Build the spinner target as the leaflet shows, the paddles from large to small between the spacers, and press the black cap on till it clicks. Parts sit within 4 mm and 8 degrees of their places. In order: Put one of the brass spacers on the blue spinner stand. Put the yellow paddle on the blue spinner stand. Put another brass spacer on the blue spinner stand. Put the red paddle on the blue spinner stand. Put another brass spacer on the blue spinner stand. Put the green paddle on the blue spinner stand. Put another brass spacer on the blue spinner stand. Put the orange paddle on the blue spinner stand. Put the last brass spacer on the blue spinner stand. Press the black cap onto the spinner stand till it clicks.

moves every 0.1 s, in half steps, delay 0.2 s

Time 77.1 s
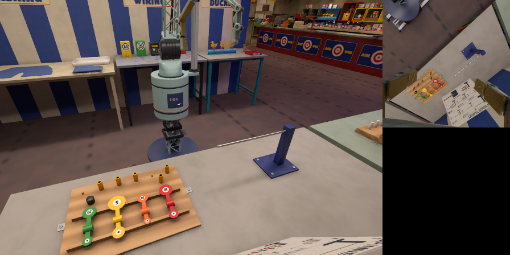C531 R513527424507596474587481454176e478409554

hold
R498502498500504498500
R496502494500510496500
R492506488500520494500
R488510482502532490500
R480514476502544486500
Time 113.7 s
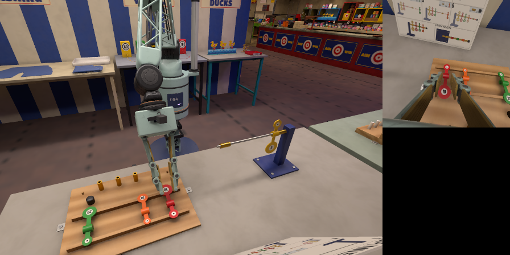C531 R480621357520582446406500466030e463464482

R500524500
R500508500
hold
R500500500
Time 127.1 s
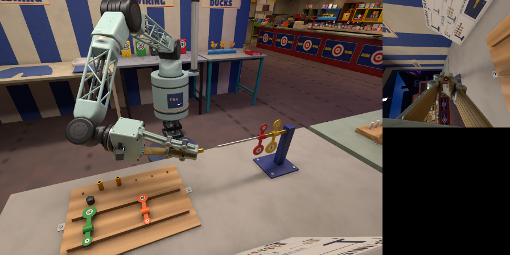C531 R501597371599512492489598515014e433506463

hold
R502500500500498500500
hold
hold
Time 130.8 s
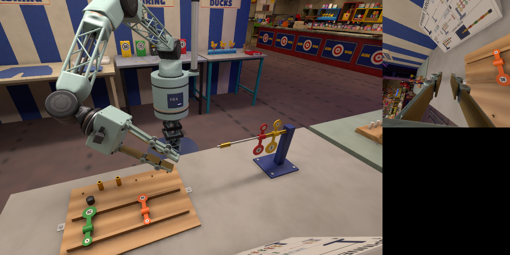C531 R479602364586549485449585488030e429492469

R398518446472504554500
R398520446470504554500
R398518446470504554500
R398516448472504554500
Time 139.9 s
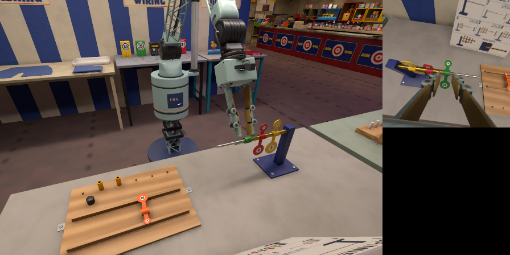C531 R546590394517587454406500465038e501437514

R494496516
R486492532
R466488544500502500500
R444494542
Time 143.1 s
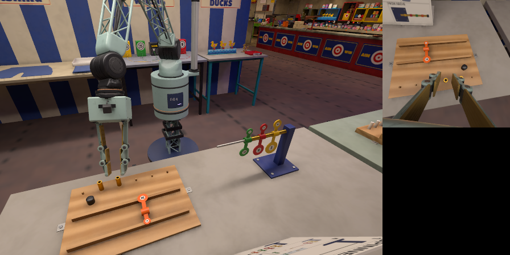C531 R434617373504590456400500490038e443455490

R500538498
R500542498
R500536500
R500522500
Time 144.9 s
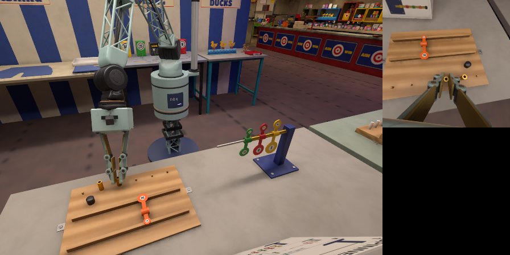C531 R435627373504590456400500490014e442461485

R518446500506500488500
R540450500512500472500
R564460496516500456500
R584468492520498444500
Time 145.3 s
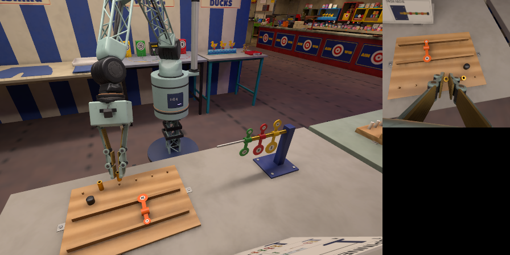C531 R436619373507590457400503491014e443457489

R592470492520498436500
R596472492520498430500
R596470492520498428500
R594470494520498428500
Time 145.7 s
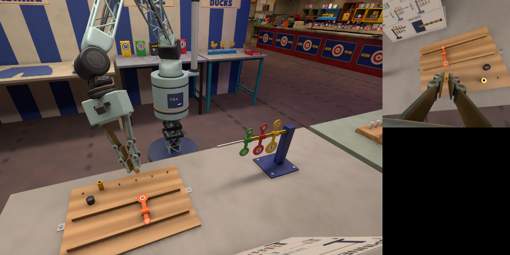C531 R452612373536589470407536496014e438461486

R594472494520498426500
R596472494520498426500
R594472494520500426500
R592472494520500428500
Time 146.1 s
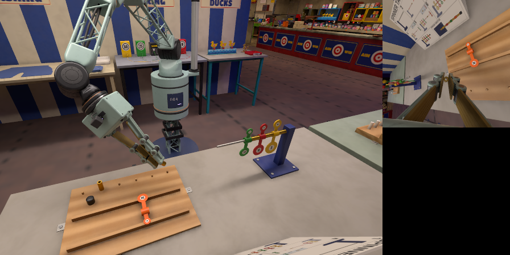C531 R472605371572568483432573505014e432476477

R590472494520502430500
R586478500516500442500
R578484508510500456500
R558492510506502474500
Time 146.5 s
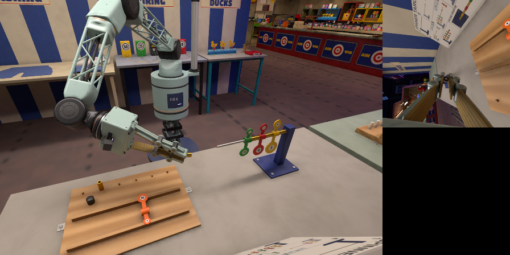C531 R492599370595531491471594519014e431497467

R538500510
R518500508500500496500
R508500504
hold
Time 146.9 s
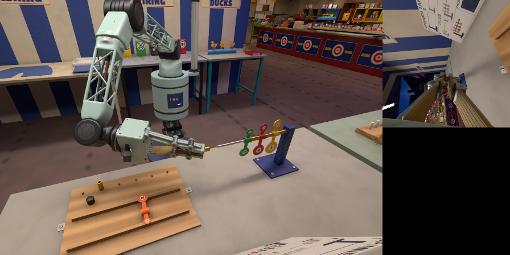C531 R505597372599512491490596525014e436504463

hold
R508500502
R514500504
R522500506
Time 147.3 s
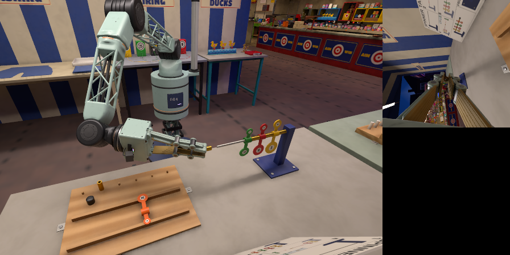C531 R506597372599512491491597524014e436504463

R524500508
R530500510
R536500514
R544502518
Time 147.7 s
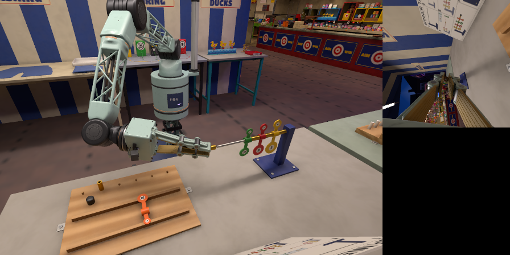C531 R510597374599512491491597524014e439503463

R548500518
R540500514
R526500510
R512500506
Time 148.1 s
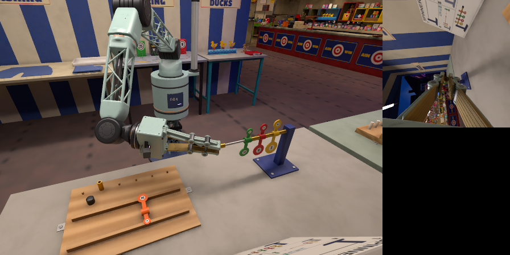C531 R519597377599511490492597524014e444500463

R504500502
hold
hold
R500500500500500500516
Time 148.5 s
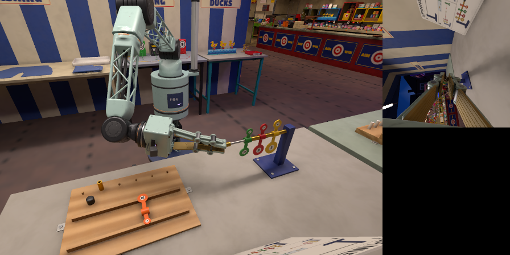C531 R522597378599512491491597524014e447498464

hold
hold
hold
hold
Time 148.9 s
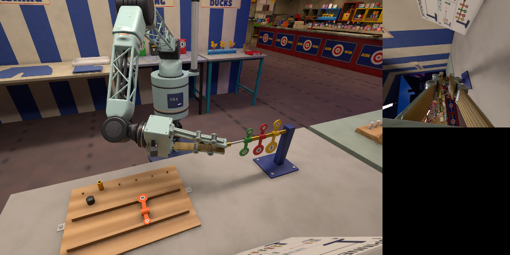C531 R522597378599512491491597524028e447499463

hold
R484498502
R464498502
R438498498496500508500
R424502490488498518500
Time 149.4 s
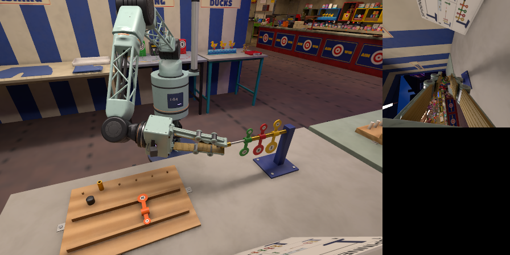C531 R522597378599512492490597524030e446498464

R420508480480496534500
R428516468472496546500
R434518462468498554500
R434522460468498558500
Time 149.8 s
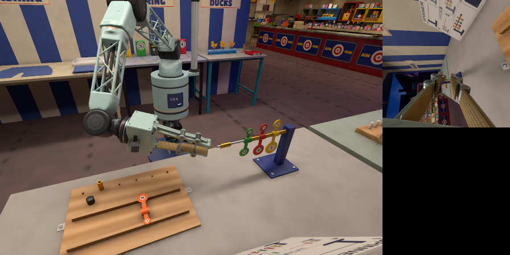C531 R506598376597523491479596516030e438495466

R434522460466498560500
R434522458466500560500
R434520460466500560500
R434520458466500560500
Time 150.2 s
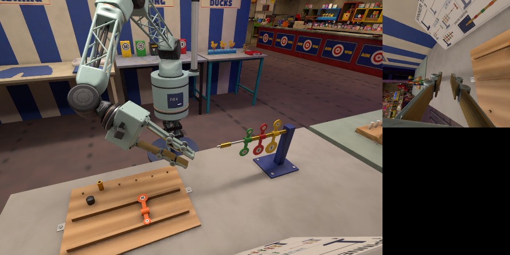C531 R492602368583553484445583493030e438483472

R434520460466500562500
R434520460466502562500
R434518460466502562500
R436522462466500560500
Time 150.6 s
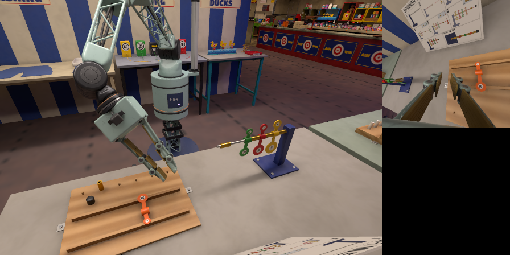C531 R478607359559575469419553474030e442472478

R448528466472502550500
R462534476478502540500
R480536488488502526500
R492530498494504514500
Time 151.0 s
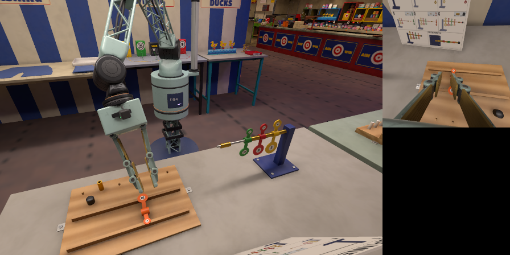C531 R465612351530582451407513465030e448466481

R498520502
R502510502
hold
R502500500
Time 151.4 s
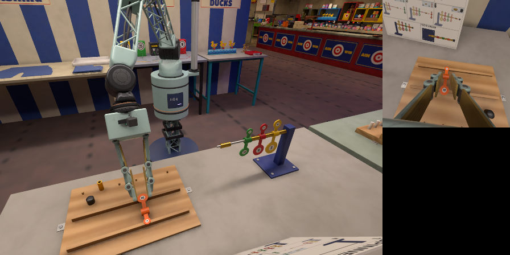C531 R462618350521582446406501465030e451467480

hold
hold
R500512500
R500524500
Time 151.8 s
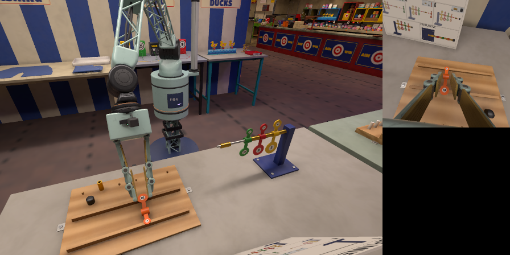C531 R462618350520582446406500466030e452467480

R500538500
R500542500
R500534500
R500522500
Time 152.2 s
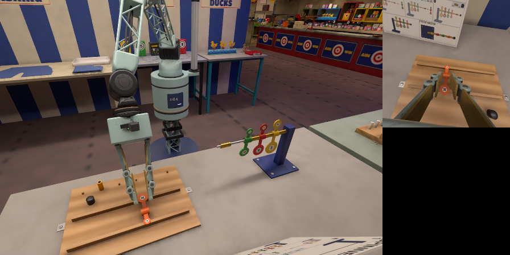C531 R462623350520582446406500466030e452470478

R498508502
hold
R500500500
R502498500500498500470
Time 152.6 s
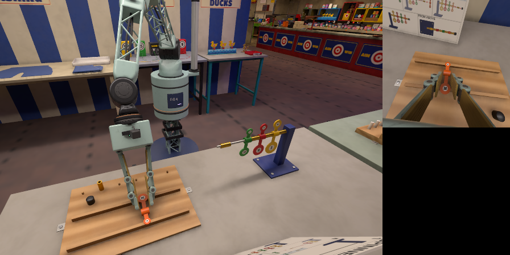C531 R462628350520582446406500466030e451473476

hold
hold
hold
hold
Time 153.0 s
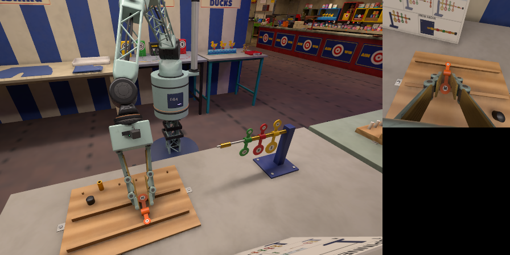C531 R462628350520582446406500465026e451473476

hold
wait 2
R500490500
R502478502
R512458510502500500500
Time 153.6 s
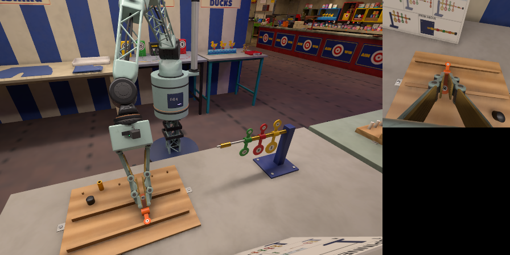C531 R462628350520582446406500465011e451473476

R528444518
R550438536504500502500
R570438548506500502500
R582440556508500502500
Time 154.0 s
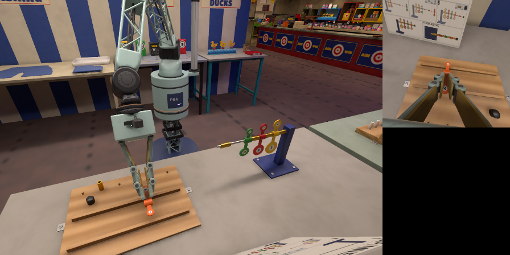C531 R466618352520582446406500465011e453467480

R584442560510500502500
R586442560508500502500
R586440560508498502500
R584442558508498502500
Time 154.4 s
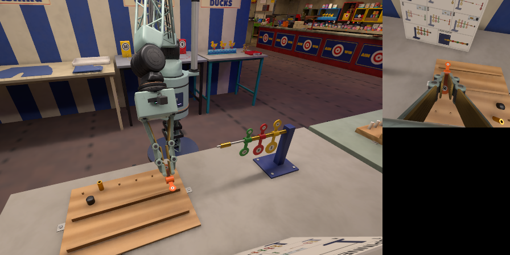C531 R483605364518584449406500466011e464453490

R582444556510500502500
R578456548
R572470540506498500500
R554486524
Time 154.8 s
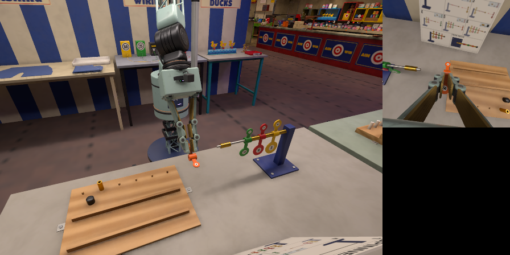C531 R500593376517587453406500466011e474442502

R536496514
R518500506
hold
hold
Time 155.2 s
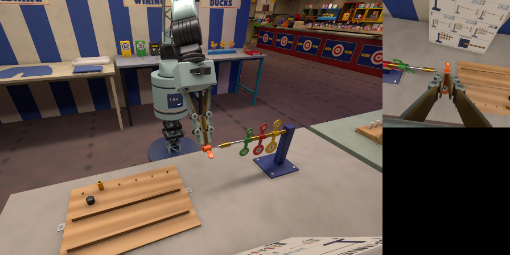C531 R510590381517587454406500465011e481438507

hold
R506500502
R514500504
R522500506
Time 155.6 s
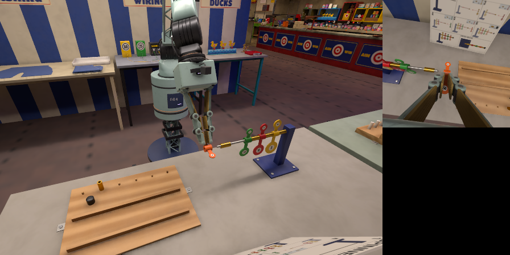C531 R511590381518587455406501465011e481438507

R526500508
R528500510
R534498512
R542498516
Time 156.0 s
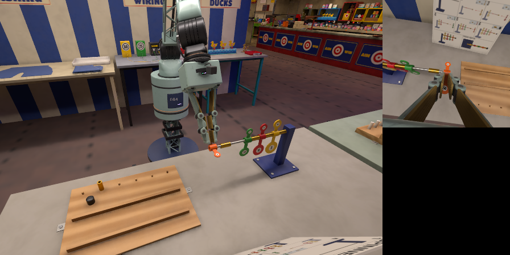C531 R516591383517587455406500465011e483438507

R550500518
R552500520
R552498520
R540498514
